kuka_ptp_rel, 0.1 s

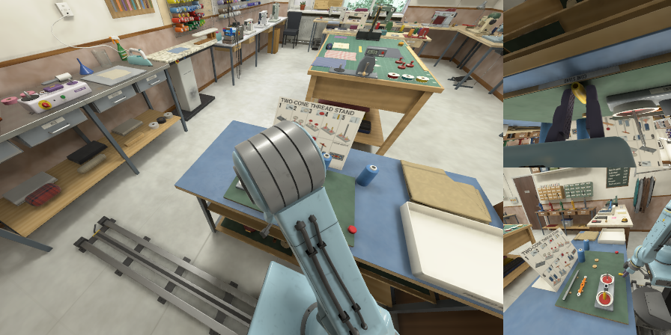R joints -71 36 -27 141 -153 11 -157, 358 234 29, 42 -4 -91, 9 100 0, 18. Torso joints 489. Base. Head 23 48. Camera 13 215 675, 62 26 -74, 39 -92 0

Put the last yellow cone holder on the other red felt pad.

GRIP(0.0)
